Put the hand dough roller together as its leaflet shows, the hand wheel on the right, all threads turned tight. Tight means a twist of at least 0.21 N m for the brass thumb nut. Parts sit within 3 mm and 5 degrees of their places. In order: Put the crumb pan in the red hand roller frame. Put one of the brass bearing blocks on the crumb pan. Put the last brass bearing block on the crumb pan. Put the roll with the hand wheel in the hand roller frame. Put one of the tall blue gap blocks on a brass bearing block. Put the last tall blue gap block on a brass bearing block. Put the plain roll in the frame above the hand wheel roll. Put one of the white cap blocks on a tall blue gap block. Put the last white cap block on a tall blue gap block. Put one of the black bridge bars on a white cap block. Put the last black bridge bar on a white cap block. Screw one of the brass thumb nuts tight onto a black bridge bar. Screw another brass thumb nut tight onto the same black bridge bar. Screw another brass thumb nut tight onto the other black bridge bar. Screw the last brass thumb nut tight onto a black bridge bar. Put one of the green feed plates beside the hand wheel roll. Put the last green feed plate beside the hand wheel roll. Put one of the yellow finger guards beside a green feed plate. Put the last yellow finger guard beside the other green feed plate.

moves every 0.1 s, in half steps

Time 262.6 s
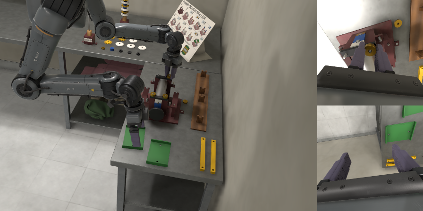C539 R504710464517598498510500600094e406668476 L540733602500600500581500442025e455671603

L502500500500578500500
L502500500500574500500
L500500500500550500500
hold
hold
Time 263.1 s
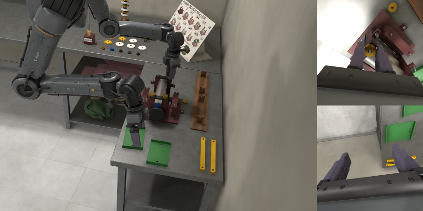C539 R504710464517598498510500600094e406668476 L540733602500600500539500408027e459669605

R505504503500488500500 L500500500500504502507
R515510505500472502460 L500500500500498502500
R527518510499456504460 L500496500500472500500
R533522511499442504460 L500490500500444500500
R536524512499434506500 L500486500500418500500
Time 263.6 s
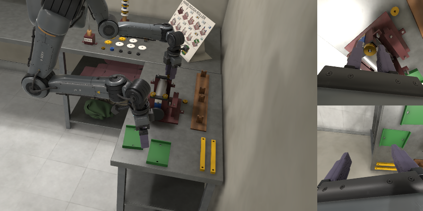C539 R508713465515599502484500599092e414670484 L540732602500600500552500414034e458670603

R538524512499430506462 L500484500502400500500
R539526510497428504500 L500484498502392500500
R541526510497428504500 L498482500500398500500
R541526510495428503500 L489480504500428500500
R541524510495428503500 L482476509500460500500
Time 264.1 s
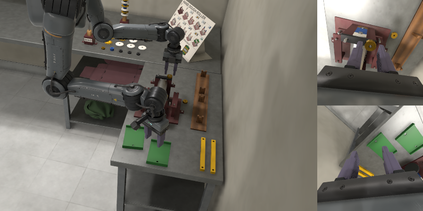C539 R520721469506599508421500561046e430674487 L539727602499600500600501493034e452672597

R539526510495428503500 L467478514498464500500
R539526508496428501500 L456482517496454499540
R539526508496428499500 L447486520496446501540
R541526510494428499500 L443488521494442499540
R543526511494428499500 L442490523494440499540
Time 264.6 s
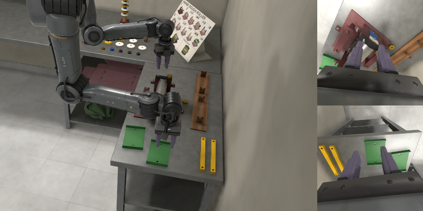C539 R532728472500600505400500496046e443675482 L527722607501600496592500538034e440674590

R539526508494428499500 L442492523496438499540e438504485
R539522508496434497500 L444490523496438497540
R535520507496440497500 L442490525497440495535
R527516506496454497500 L442492525497440495500
R518512504498470498500 L444492523498438498500
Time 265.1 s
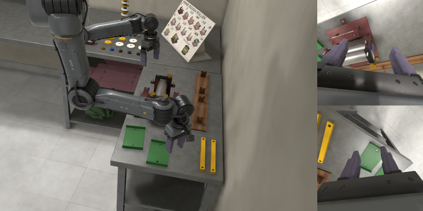C539 R541734474499600500418500443046e453674476 L512719613507600494560500580094e423674585

R507506504500484500500 L442490525498438498500
L444488525499440496500
R500500500 L444488525499440494500
L443486527501440494500
L446482526501444496500e437484508
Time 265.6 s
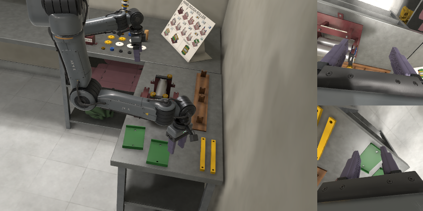C539 R542735474500600500424500435046e454674475 L495716621515599500499500600094e406671581

L453478521501452496500
L466478516500464498500
L480478508500478498500
L493486505
L498496502500498500500
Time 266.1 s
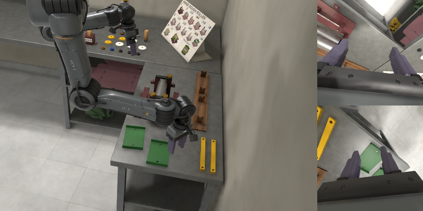C539 R542735474500600500424500435046e454674475 L487710624516599505470500595094e397668582

hold
hold
B500501503
B501502511
B502503522
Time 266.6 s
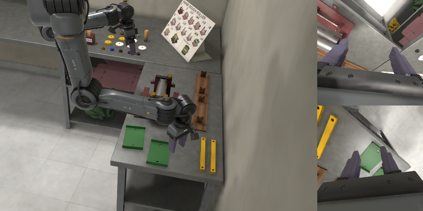C539 R543735476500600500425500434046e455674476 L486710625516599505469500595094e397668582

B503504534
B503505545
B504507555
B505508563
B505508569
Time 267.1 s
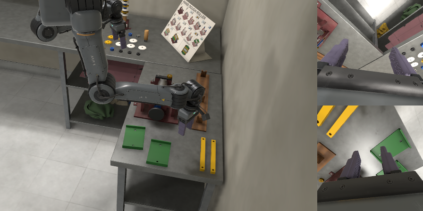C539 R554735502500600500438500421046e467674486 L470710639515599508452500588094e390668580

B505509573
B505510575
B505510575
B505509574
B505508571
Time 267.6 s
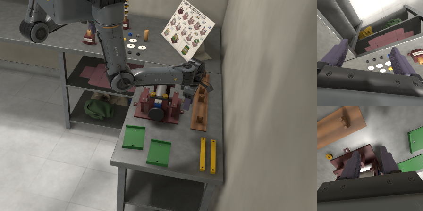C539 R560735546500600500463500407046e482674506 L441710653512599512429500571094e381668574

B505508565
B504507558
B504506549
B503505539
B502504528
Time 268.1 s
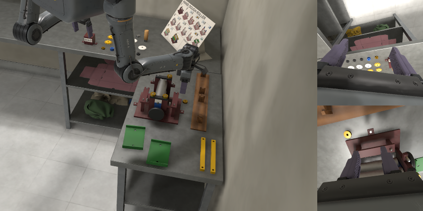C539 R556735580500600500484500401046e488674522 L417710658509599514415500553094e376668568

B501502517
hold
hold
hold
hold
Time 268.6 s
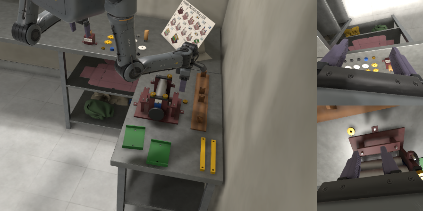C539 R556735582500600500486500401046e489674525 L414710658509599515414500552094e375668567

R505512507
R511524517
R519538526
R525550536
R528562541
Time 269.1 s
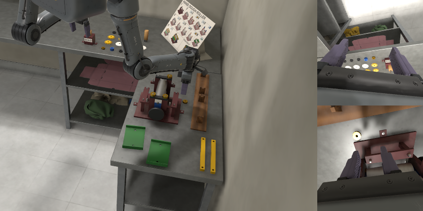C539 R560745589500600499486499401046e497672527 L414710658509599515414500552094e375668567

R528566542
R525564536
R521556529
R513544517
R505532507
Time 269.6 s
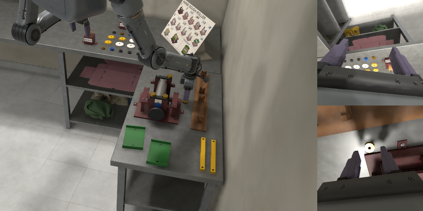C539 R566761597500600499486499401046e511666537 L414710658509599515414500552094e375668567

hold
R500504500
hold
hold
R500514502
R502530502
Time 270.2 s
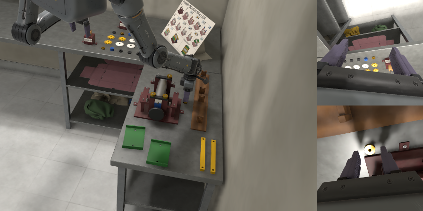C539 R566763597500600500486500401046e513665539 L414710658509599515414500552094e375668567

R502532502502500498500
R500528500
R498518498
hold
hold
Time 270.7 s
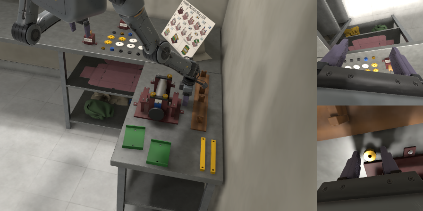C539 R566769597500600501486501401046e516662543 L414710658509599515414500552094e375668567

R500500500500502500474
hold
hold
hold
hold
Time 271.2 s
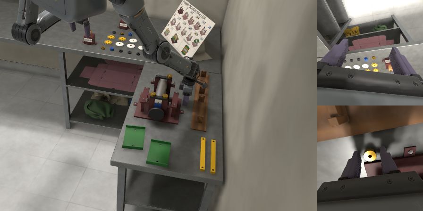C539 R566769597500600501485501401037e516662543 L414710658509599515414500552094e375668567

hold
hold
hold
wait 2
R500484502
R497464505500496500500
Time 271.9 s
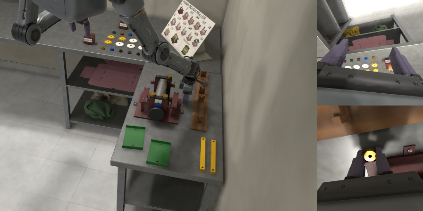C539 R566768597500600501485501401027e515663542 L414710658509599515414500552094e375668567

R491444513500488500500
R483428525500478502500e471518482
R472422537498466502500
R462420545500458500500
R456422544500452500500
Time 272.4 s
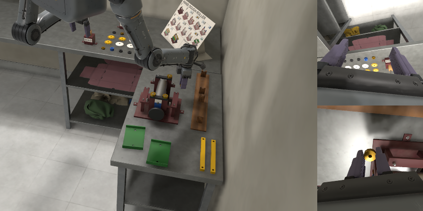C539 R558746606501600501515501401027e508667537 L414710658509599515414500552094e375668567

R452424537500446502500
R445424532500440502500
R438428524500438502500
R434436511498438502500
R433442500498436502500
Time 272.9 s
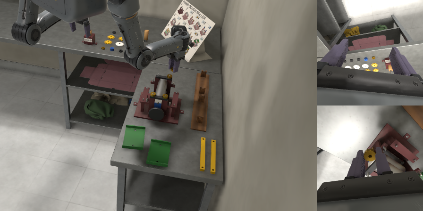C539 R544728612500600500562500421027e497669541 L414710658509599514414500552094e375668567

R431452486500436502500
R430466475500438502500e414510501
R433492468498444502500e429512477
R444516466498452500500e453512468
R468530477500470500500
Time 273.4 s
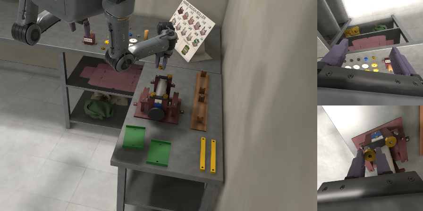C539 R526723604501600499595499468027e478672539 L414710658509599514414500552094e375668567

R487532491
R498520500
R500508500
hold
R500500500
hold
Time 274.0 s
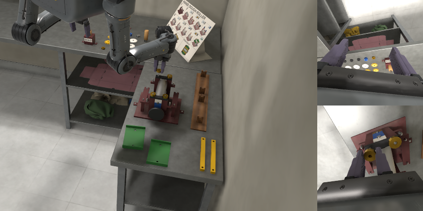C539 R525727604500600500595500469027e480673536 L414710658509599515414500552094e375668567

R500504500
R498508498
R500510498
R500512500
R500510502
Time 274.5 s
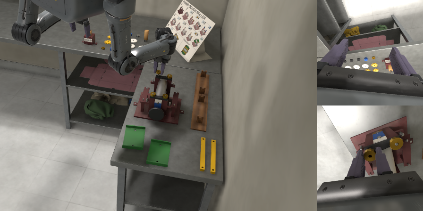C539 R525729604500600500595500469027e481673534 L414710658509599515414500552094e375668567

R500510500
R500510500
R500510500
R500508500
hold
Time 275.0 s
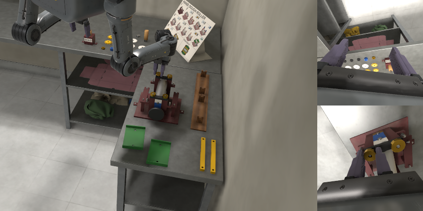C539 R525732604500600500595500469027e484674533 L414710658509599515414500552094e375668567

R500502500
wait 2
R500500500502548500500
R500500500502594500500
R500500500500610500500
R500500500500612500500
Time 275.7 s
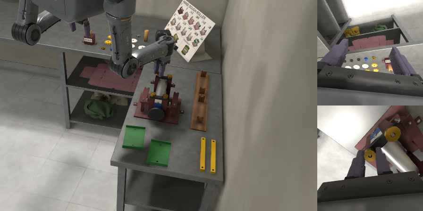C539 R525732604500600500564500423027e483674529 L414710658509599514414500552094e375668567

R500500500500612500500
R500500500500612500500
R500500500500610500500
R500500500500610500500
R500500500500610500500
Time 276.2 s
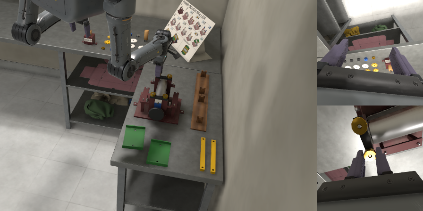C539 R525732604500600500463500407027e482675525 L414710658509599515414500552094e375668567

R500500500500610500500
R500500500500612500500
R500500500502612502500
R500500500502610500500
R500500500500610500500
